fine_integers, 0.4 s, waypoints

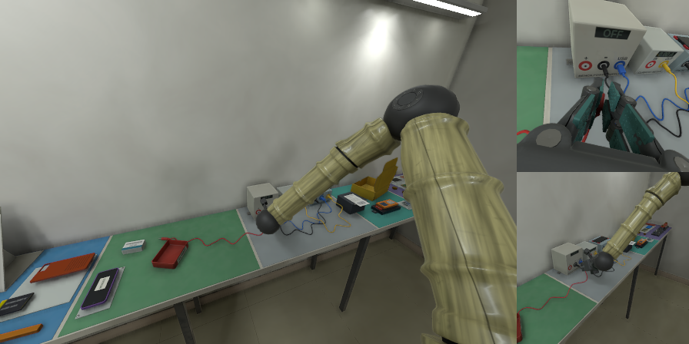R 788 -196 108, 80 -21 -57, -27 -96 -2, 11. Camera 141 -19 638, 90 -18 -40, -20 -98 0
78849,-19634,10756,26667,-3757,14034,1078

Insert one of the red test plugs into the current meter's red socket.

82441,-35017,8356,27234,804,16417,0
